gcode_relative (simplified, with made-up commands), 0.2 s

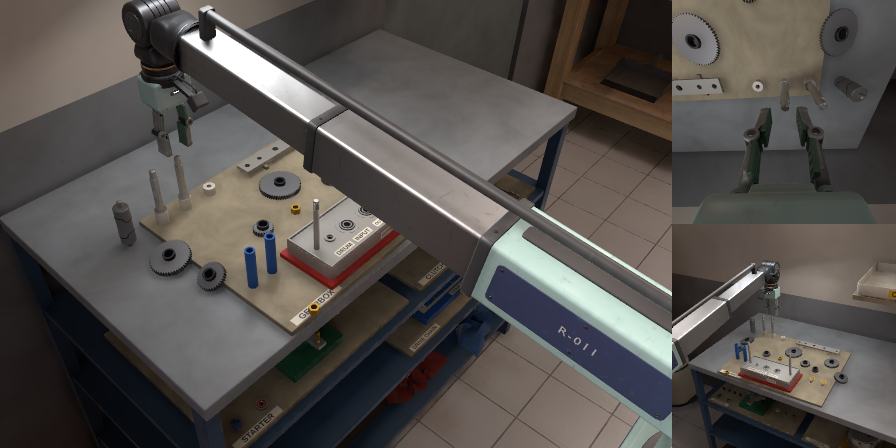R 988 18 161, 0 0 -100, -2 100 0, 32. Base. Camera 125 540 826, 50 -55 -66, -73 -68 1

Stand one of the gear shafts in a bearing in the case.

G91 G1 X0.3 Y1.0 Z-7.9
